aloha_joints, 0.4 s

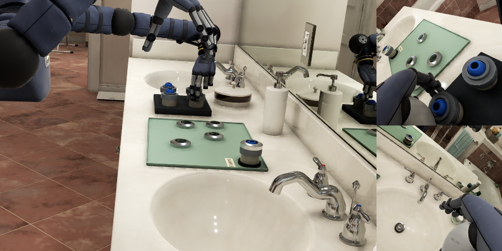R joints 84 88 -38 119 -92 103 -141, 390 -419 336, 0 0 -100, 98 -20 0, 96, tips 15 -12 123, 21 106 124, 4 106 125, -13 107 122, -28 104 102. L joints 83 37 -85 42 122 -96 -105, 603 307 64, 0 0 -100, 34 94 0, 51, tips 16 -13 125, 24 -79 125, 6 -80 126, -10 -43 56, -22 -42 51. Torso joints 710. Base. Camera 202 -1426 497, 21 93 -29, 98 -19 8
[1.444, 0.643, -1.486, 0.730, 2.123, -1.674, -1.826, 0.54, 0.016, -0.013, 0.125, 0.024, -0.079, 0.125, 0.006, -0.080, 0.126, -0.010, -0.043, 0.056, -0.022, -0.042, 0.051, 1.472, 1.531, -0.667, 2.080, -1.613, 1.794, -2.460, 1.00, 0.015, -0.012, 0.123, 0.021, 0.106, 0.124, 0.004, 0.106, 0.125, -0.013, 0.107, 0.122, -0.028, 0.104, 0.102, 0.710, 0.000, 0.000, 0.000]

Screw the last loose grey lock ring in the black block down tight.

[1.423, 0.946, -1.510, 1.252, 2.045, -1.098, -1.015, 0.61, 0.016, -0.010, 0.125, 0.024, -0.083, 0.125, 0.006, -0.084, 0.126, -0.010, -0.043, 0.056, -0.021, -0.041, 0.052, 1.467, 1.537, -0.669, 2.079, -1.613, 1.786, -2.464, 1.00, 0.015, -0.012, 0.123, 0.021, 0.106, 0.124, 0.004, 0.106, 0.125, -0.013, 0.107, 0.122, -0.028, 0.104, 0.102, 0.710, 0.000, 0.000, 0.000]
